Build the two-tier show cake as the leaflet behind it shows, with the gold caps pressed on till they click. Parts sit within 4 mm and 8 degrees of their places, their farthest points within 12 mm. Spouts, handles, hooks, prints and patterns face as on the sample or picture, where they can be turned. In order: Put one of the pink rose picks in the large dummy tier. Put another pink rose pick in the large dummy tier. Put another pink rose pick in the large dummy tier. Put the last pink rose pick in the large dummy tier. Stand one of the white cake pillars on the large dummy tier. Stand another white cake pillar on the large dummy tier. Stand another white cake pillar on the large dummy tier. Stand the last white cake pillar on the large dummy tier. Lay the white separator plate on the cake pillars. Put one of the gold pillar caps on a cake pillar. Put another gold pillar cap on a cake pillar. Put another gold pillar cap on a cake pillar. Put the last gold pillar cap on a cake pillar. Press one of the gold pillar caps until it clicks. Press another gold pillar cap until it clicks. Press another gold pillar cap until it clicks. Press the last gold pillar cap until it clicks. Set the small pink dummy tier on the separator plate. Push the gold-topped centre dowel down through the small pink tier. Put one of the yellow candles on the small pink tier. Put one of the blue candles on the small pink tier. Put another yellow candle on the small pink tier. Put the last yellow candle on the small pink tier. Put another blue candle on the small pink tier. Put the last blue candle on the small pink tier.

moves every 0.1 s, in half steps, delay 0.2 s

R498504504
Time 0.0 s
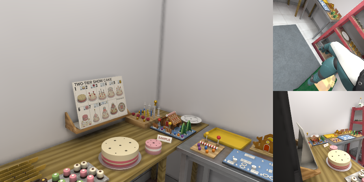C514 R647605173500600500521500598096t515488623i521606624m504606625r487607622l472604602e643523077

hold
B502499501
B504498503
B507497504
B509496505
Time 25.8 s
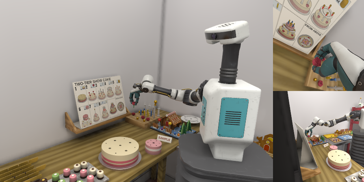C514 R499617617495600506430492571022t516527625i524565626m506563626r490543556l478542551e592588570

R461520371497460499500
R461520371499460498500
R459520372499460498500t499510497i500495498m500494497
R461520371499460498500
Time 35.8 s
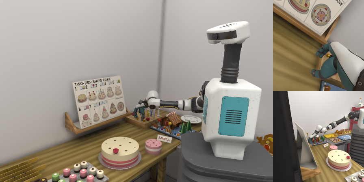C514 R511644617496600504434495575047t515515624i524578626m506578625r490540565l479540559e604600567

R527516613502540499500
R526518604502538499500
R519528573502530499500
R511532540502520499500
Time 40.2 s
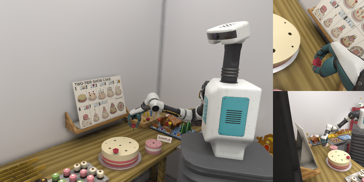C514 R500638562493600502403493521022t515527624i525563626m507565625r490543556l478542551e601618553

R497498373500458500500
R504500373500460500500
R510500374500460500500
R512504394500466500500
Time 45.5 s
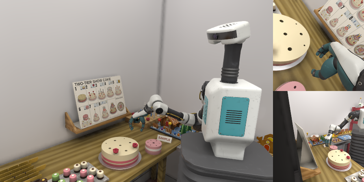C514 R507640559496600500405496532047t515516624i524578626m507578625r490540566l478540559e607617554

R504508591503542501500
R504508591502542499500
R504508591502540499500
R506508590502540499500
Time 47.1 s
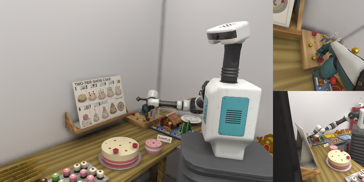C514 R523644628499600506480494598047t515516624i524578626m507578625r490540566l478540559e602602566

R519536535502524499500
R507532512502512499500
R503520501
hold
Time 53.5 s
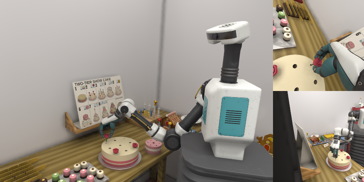C514 R462639526492600500400492504022t515528624i524563625m506565625r490543556l478542551e553629498

hold
R496502500
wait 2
R496502498502500499500t503515496
hold
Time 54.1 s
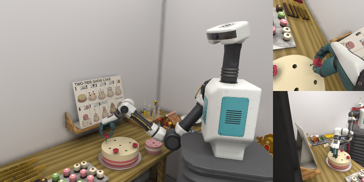C514 R462639526492600500400492504022t515528624i524563625m506565625r490543556l478542551e553629498

hold
R494506499497502495500
R492512498494502490500
R493518500
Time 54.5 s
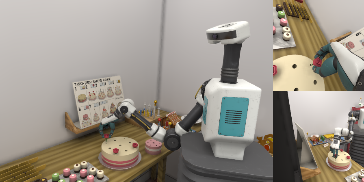C514 R461639526493600500400493504022t515528624i524563625m506565624r490543556l478542551e552628498

R494524499
R497532499
R498536497
R499538498
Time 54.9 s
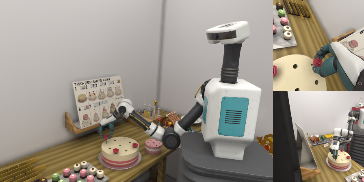C514 R461641526497600498400497505022t515528624i524563625m506565624r490543556l478542551e551628499

R499536498
hold
R498516497
hold
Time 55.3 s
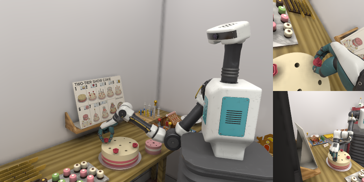C514 R461647526497600498400497505021t515528624i524563625m506565624r490543556l478542551e553629499

hold
R496506498t502511497i499493498m500496499
R496504498t500504500i499498500m500499500
Rt500499500i500501500m500501500
Rt500497500i500503500m500503500
Rt500495500i500505500m500505500
Ri500508500m500506501r500498504l500499501
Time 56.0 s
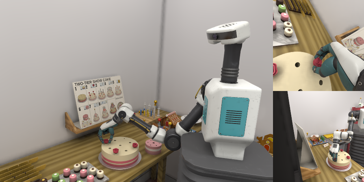C514 R461648526497600498400497505024t515526625i524564626m506566625r490543556l478542551e553629499

Ri500506500m500503501r500499504l501498505
Rt500499500i500503500r500498507l500499504
R497488499l500499503
R497468499r500500504l500500502
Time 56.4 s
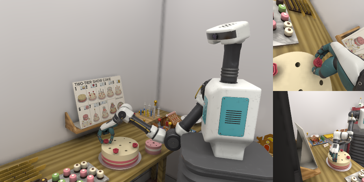C514 R461648526497600498400497505035t515522625i524572626m506571625r490541559l478540554e553629499

R496452498r500500502
R498450497r500500502l501500502
R498464497r500500502
R496480498r500500502l500500502
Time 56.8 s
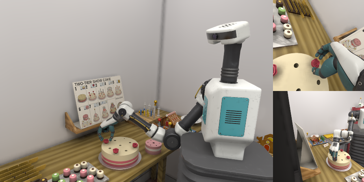C514 R461642526497600498400497505034t515522625i524572626m506571625r490541564l478540557e551627499

Rl500500502
hold
R497504499
B501500499
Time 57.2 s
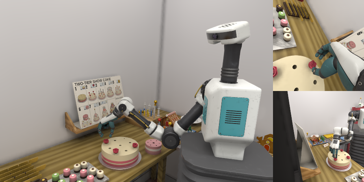C514 R461638526497600498400497505034t515522625i524572626m506571625r490541566l478540559e550627499

B507497496
B518492489
B529487483
B537484478
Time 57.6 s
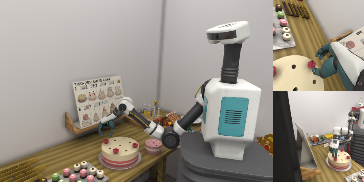C514 R460637528497600498400497506034t515522625i524572626m506571625r490541566l478540559e548627502

B539483477
B537484478
B528489482
B517495489
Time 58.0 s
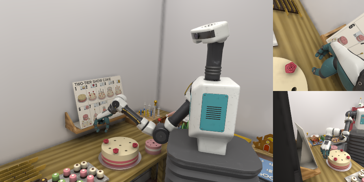C514 R449639548498600498401498512034t515522625i524572626m506571625r490541566l478540559e538627514

hold
hold
hold
hold
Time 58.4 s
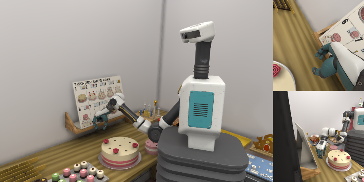C514 R448638552497600498401497514034t515522625i524572626m506571625r490541566l478540559e536628516

hold
hold
hold
hold
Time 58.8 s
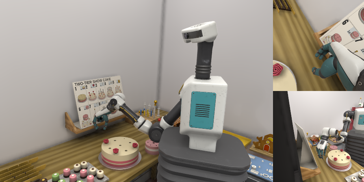C514 R448638552497600498401497514034t515522625i524572626m506571625r490541566l478540559e536627516

R502500496
R502512496e506512529
R503532498e506530529
R501550497e505548527
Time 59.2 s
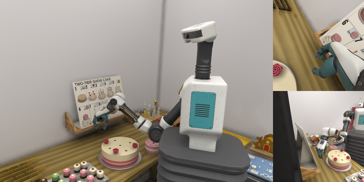C514 R448638551497600498401497514034t515522625i524572626m506571625r490541566l478540559e536627516

R501552497e502554529
R500538496500500500500e499548529
R501518497e501530528
hold
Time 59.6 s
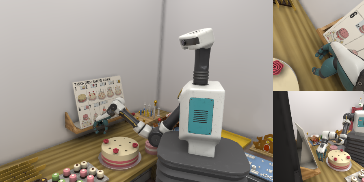C514 R449648552498600498401498514034t515522625i524572626m506571625r490541566l478540559e536637517

hold
hold
R501504494
hold
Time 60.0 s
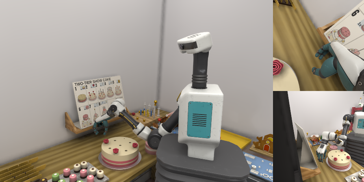C514 R448648552497600498401497514034t515522625i524572626m506571625r490541566l478540559e535638517

R503496498t500494500i500506500m500507500
R512478504500504500500
R522454517501510502500
R537432534501514502500
R551422548503516501500
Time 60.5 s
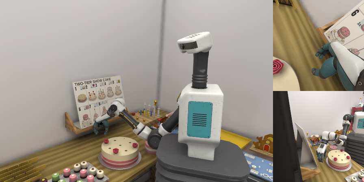C514 R449647552497600498401498515043t515518625i524576626m506576625r490541566l478540559e535638517

R558418560503518501500
R560420567502518499500
R557422570500518500500
R555424574500518500500
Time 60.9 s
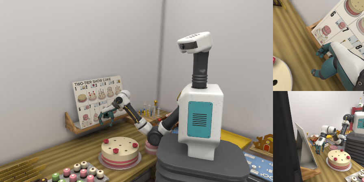C514 R458633561496600499403497525047t515516625i524578626m506578625r490541566l478540559e536637526

R554426577503518501500
R553428578502516499500
R549428580502516499500
R549430583500516500500
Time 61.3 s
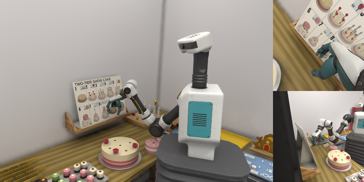C514 R469617578496600500407496537047t515516625i524578626m506578625r490541566l478540559e542629552

R546432587501516502500
R545436588501516502500
R544440590503516501500
R542444594503514501500
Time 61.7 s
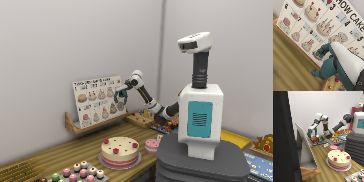C514 R478605592496600501411496546047t515516625i524578626m506578625r490541566l478540559e550619568

R542448599503514501500
R540452602501514502500
R539462605500514500500
R535472607500514500500
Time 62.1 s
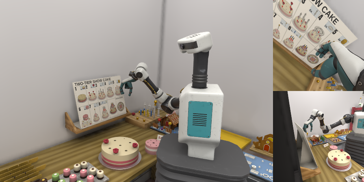C514 R486594611496600502416495554047t515516625i524578626m506578625r490541566l478540559e563604582

R533486611503514501500
R531500612503514501500
R529522609503514501500
R527546601502512499500
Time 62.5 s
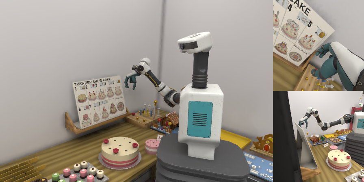C514 R493588635495600502422495563047t515516625i524578626m506578625r490541566l478540559e566594587

R522570590502512499500
R519588577503512501500
R513604560503512501500
R512612547504512500500
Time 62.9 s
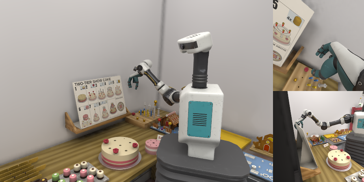C514 R497597655496600503428495569047t515516625i524578626m506578625r490541566l478540559e564594587

R508618532502510499500
R507620524503510501500
R507622515503510501500
R505622509503510501500
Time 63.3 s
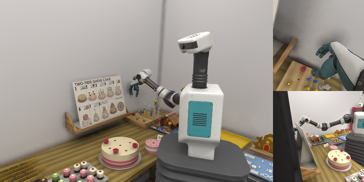C514 R498618665496600504433495574047t515516625i524578626m506578625r490541566l478540559e566599585

R507618503502510499500
R506608499503510501500
R504590495m500503500
R503562493500504500500
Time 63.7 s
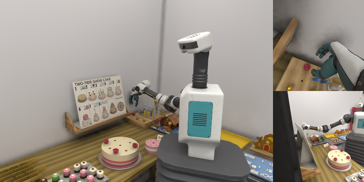C514 R499637668496600505437494577046t515516625i524578626m506576625r490541566l478540559e566605582

R505532492m501503500
hold
Rm501504500
hold
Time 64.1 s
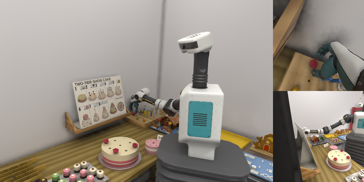C514 R499651668496600505440493579046t515516624i524578626m506577625r490541566l478540559e564610579

Rt500503500i500497500m500499500
R502504492t500505500i500494500m500495500
R502518492t500505500i500494500
R504524491t500505500i500494500m500495500
R505518490t500504500i500494500m500495500
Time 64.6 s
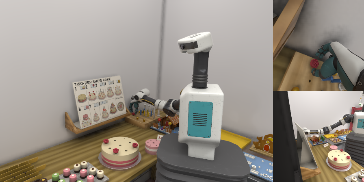C514 R498653668496600505439493579040t515519625i524574626m506574625r490541566l478540559e564610579

R508508490t500504500i500494500m500495500
Rt500505500i500493500m500495500
Rt500505500i500493500m500495500
Rt500505500i500493500m500495500
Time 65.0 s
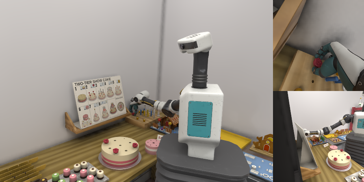C514 R498657668496600505439494579027t515524625i524566626m506567625r490541566l478540559e563611578

Rt500501500i499498500m500499500
Rt500507498i499496498m500498498r500500499
Rt501513496i498494497m500495497r500500497l501500498
Rt501516495i499492497m500493497
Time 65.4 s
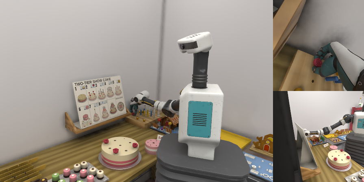C514 R498657668496600505439494579024t515525625i524563626m506565626r490541566l478540559e563611578

Rr500500497l501500497
R506490491r500500497
R506474491t502514497l500500498
R506454491r500500497l500500498
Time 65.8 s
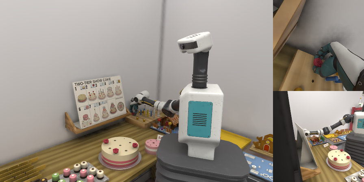C514 R498657668496600505439494579021t515527624i524562625m507565625r490540563l479540557e563611578

R507434493
R507418493r500500497l500501498
R506400491
R506384487500498500500r500501497l500501498
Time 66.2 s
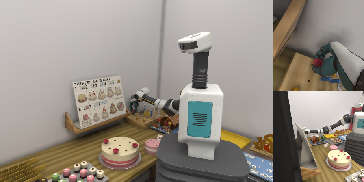C514 R498646668496600505439494579022t515527624i524562625m507565625r490540560l479540554e565609580

R506376482500496500500
R502376477501494502500
R501380471501494502500r500501499l500501498
R500382462500494500500
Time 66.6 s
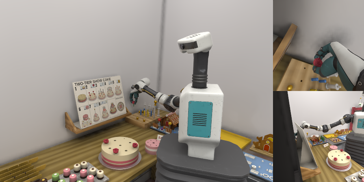C514 R498627667496600505438494578022t515527624i524562625m507565625r490541557l478541552e566604583

R498384452500494500500
R494394440500492500500r499501499
R488408423500490500500
R486426408500490500500
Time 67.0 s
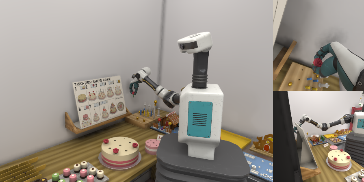C514 R497605660496600505435493575022t515527624i524562625m507565625r490542556l478542551e565597585

R483454393498488501500
R483480384498488501500
R481508380497486499500
R479526379499484498500
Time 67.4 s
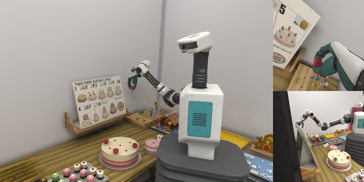C514 R494593643495600505430493571021t515527624i524562625m507565625r490542556l478542551e565596586

R479542382497482499500
R478550384498482501500
R479558386497482499500
R479564389497480499500t503515496m499494498r500501500
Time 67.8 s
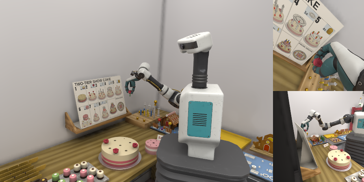C514 R490599619495600505422493562021t515527624i524562625m507565625r490542556l478542551e577598587

R477566390497478499500
R477568390498478501500
R480568390498476501500
R481568392499476498500
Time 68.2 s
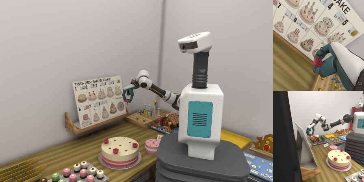C514 R487610599494600504415493552021t517528624i524561625m506565625r490543556l478542551e579607583

R483568393499474498500t500513496m500493497
R484568390500474500500t498508498i499497500m500490497
R487566388502474499500t497504499i500499500m500492497
R490564384502472499500
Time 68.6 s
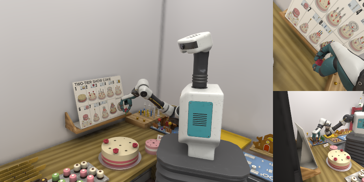C514 R485623580493600502407493537014t518532623i523556624m506566625r490543556l478542551e573627568

R492560383499472498500t497506499i500501500m500493498
R496554383500470500500i500500501
R501542384500470500500t498504499i500501501m500495499l500500501
R505534389500472500500r500499501
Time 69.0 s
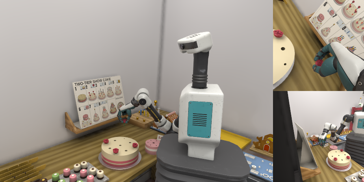C514 R485633562494600501403494523015t516530624i523555624m506565625r490543556l478542551e566641547

R505524412500478500500m500494498
R504516439500486500500r500499501l501499501
hold
hold
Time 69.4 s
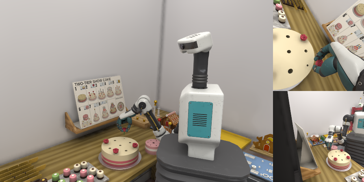C514 R486639544494600500400494506016t516529624i523556625m506565626r490542557l478542552e560649516

R498500492
hold
hold
R496504486502498499500
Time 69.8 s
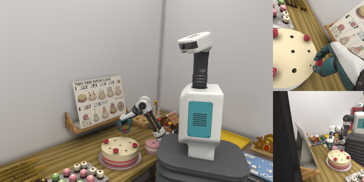C514 R487639543494600499400494505016t515529624i523556625m506565626r490542557l478541552e560649514

R496506482502498496500
R494508478501500494500
R495506480501502494500
R495506484
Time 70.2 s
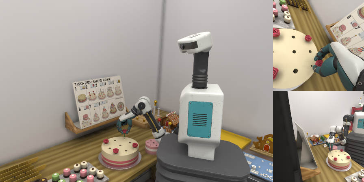C514 R486640541496600500400496504016t515529624i523556625m506565626r490542557l478541552e557649509

R498502489502500499500
hold
hold
hold
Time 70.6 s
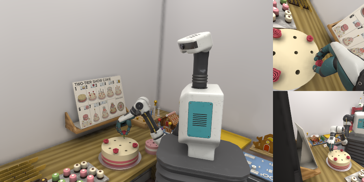C514 R486641540498600500400498504016t515529624i523556625m506565626r490542557l478541552e556648506

R498500492500486500500
R499500491500474500500
R501502494502466499500
R503502493500468500500
R502502492501478502500
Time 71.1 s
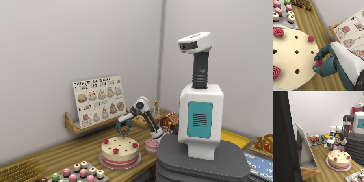C514 R486640540498600500400498494016t515529624i523556625m506565626r490542557l478541552e558649515

Rr500500501
hold
hold
hold
